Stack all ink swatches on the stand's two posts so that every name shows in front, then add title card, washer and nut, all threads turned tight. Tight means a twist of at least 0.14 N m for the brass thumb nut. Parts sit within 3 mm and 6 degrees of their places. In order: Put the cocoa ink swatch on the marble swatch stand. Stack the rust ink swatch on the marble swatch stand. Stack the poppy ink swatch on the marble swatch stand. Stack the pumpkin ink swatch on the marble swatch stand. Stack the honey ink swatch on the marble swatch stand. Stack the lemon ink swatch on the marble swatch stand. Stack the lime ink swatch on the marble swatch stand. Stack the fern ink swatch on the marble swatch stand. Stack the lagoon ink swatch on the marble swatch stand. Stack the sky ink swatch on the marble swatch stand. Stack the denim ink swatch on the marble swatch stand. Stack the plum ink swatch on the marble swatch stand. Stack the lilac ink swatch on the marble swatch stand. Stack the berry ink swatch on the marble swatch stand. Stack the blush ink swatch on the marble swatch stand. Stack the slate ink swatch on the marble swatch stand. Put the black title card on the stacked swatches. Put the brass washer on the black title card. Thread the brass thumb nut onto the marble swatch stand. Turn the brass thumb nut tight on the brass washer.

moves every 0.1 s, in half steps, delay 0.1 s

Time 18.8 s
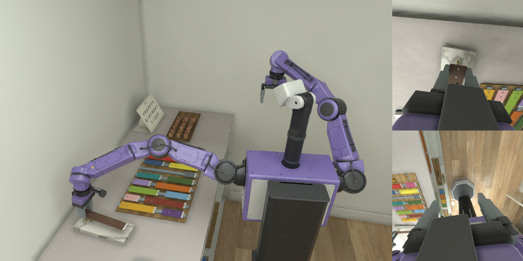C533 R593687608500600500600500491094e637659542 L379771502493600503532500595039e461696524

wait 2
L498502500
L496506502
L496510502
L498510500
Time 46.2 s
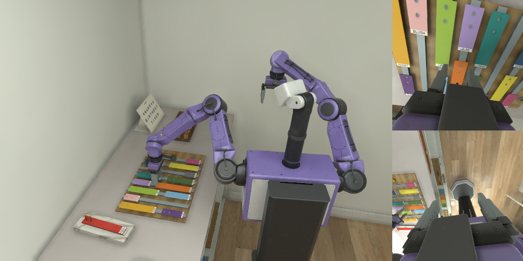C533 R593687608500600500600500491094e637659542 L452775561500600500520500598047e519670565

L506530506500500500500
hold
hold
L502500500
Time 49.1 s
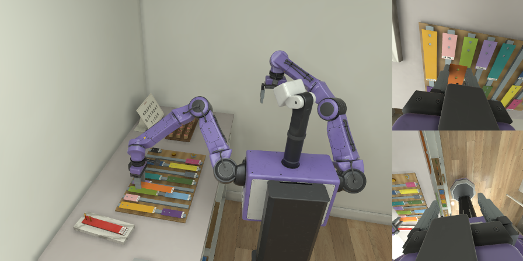C533 R593687608500600500600500491094e637659542 L430768544499600501523499597039e504670560

L393500411500506506500e406528453
L393500411500506506500e407532447
L391500411500506506500e411536440
L391500411e413540434
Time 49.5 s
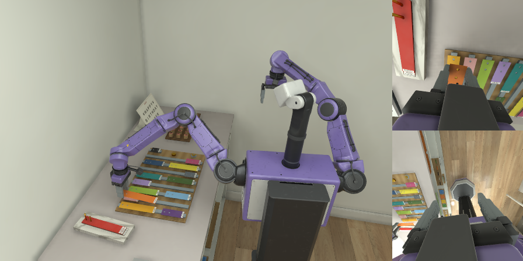C533 R593687608500600500600500491094e637659542 L414768531497600501526500596039e488674552

L391500411502506506500e416546430
L394500413
L394500413502504506500
L400502419500504504500
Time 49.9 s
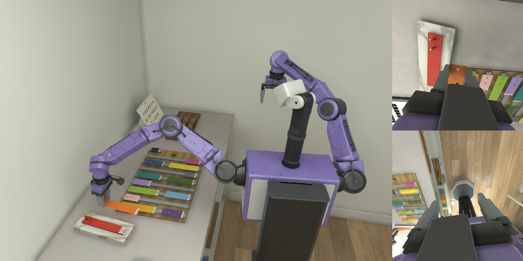C533 R593687608500600500600500491094e637659542 L394768514495600502530499596039e473682540

L412506428
L437514451
L465520474
L486518493
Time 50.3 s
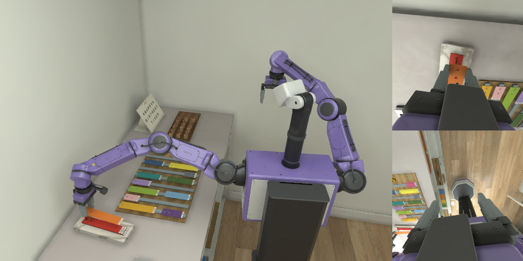C533 R593687607500600500600500491094e637659542 L380769502494600502531500595039e462693526

L496510500
hold
hold
hold
hold
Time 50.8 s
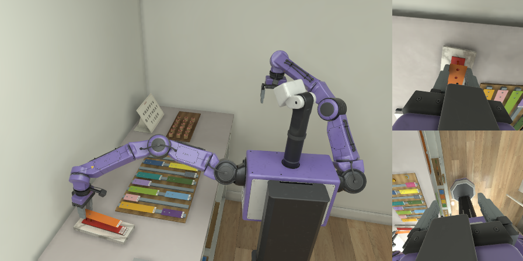C533 R593687608500600500600500491094e637659542 L379771502493600502531500595039e461696524

L500504500
L496508502500502502500
L496510502
L498510502
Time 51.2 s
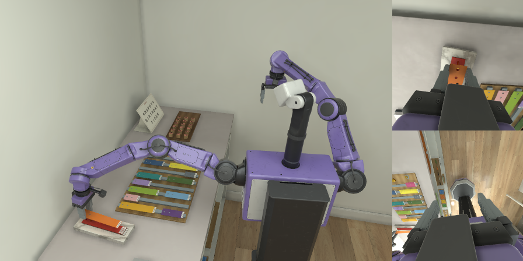C533 R593687608500600500600500491094e637659542 L379772502493600502531500595039e461696524

L500510500
L502510500
L502510500
L500508500
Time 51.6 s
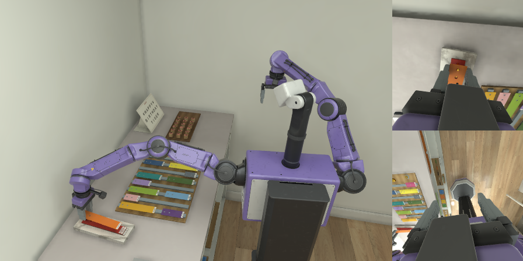C533 R593687608500600500600500491094e637659542 L379774502492600503532500595039e461697523

L498506500
L496502500
L496502500500500498500
L500504500500500496500
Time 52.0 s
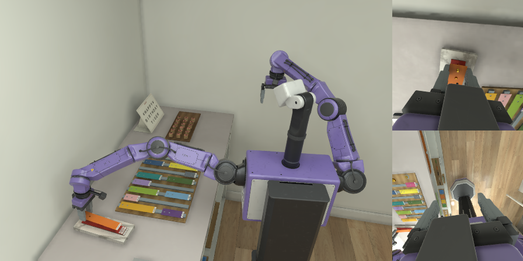C533 R593687608500600500600500491094e637659542 L378775502493600502532500595039e460698523

L502508500498500492500
L502512500496500490500
L502512500495500488500
L502512498
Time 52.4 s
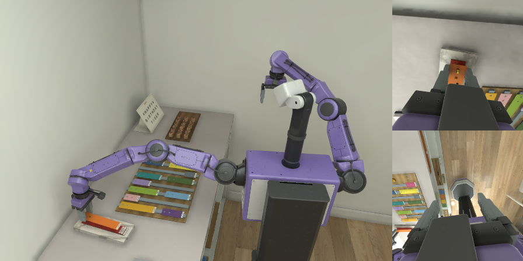C533 R593687608500600500600500491094e637659542 L379776502497600501532500595039e459700521

L502512498
L502512500
L500512500
L500512500
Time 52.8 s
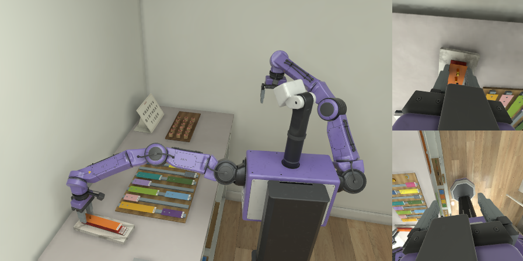C533 R593687607500600500600500491094e637659542 L379779502500600500532500595039e459703520

L500514500
L500514500
L502512500
hold
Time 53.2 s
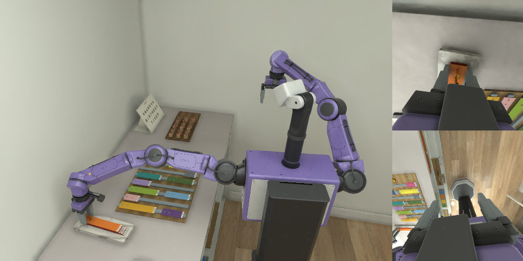C533 R593687608500600500600500491094e637659542 L379781502500600500532500595039e458705519

hold
L500500500
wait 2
L500498500500500500510
L500498500500500500507
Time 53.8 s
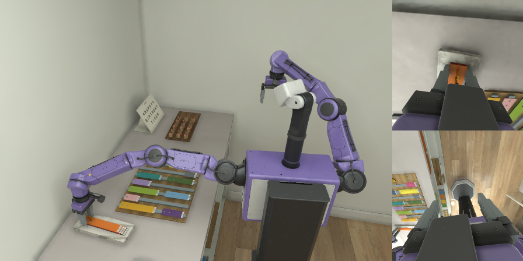C533 R593687608500600500600500491094e637659542 L379782502500600500532500595039e458705519

hold
hold
L502494500
L502474500
L504452502
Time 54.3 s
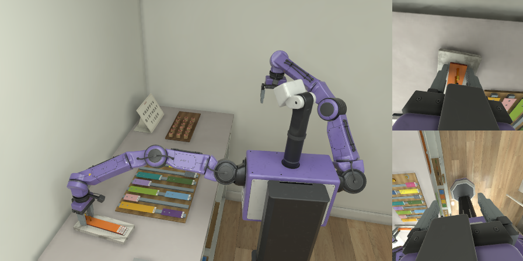C533 R593687608500600500600500491094e637659542 L379782502500600500532500595046e458705519

L512436507
L529434519500498500500
L558448541500494500500
L587466564500492498500e559412593
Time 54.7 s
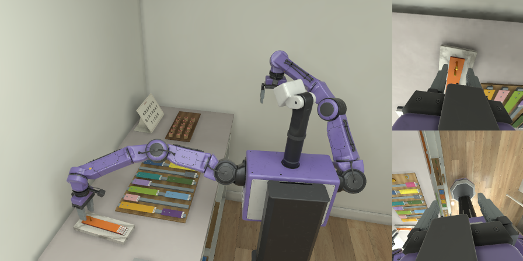C533 R593687607500600500600500491094e637659542 L380773503500600500532500595046e460698522

L610486581500490498500
L620498586500488498500
L622514586500488498500
L614528578500488498500
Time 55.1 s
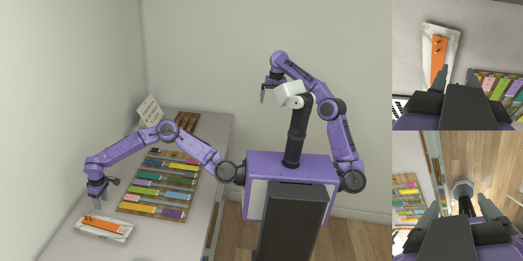C533 R593687608500600500600500491094e637659542 L396768515499600500526500597046e471683539

L589546560
L562558541
L533554522500498498500e505514520
L512540509
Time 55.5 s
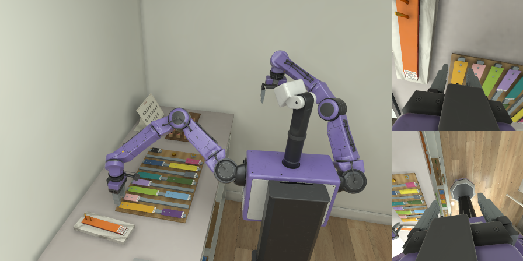C533 R593687608500600500600500491094e637659542 L413775526499600500521500598046e482678549

L502522502
hold
hold
hold
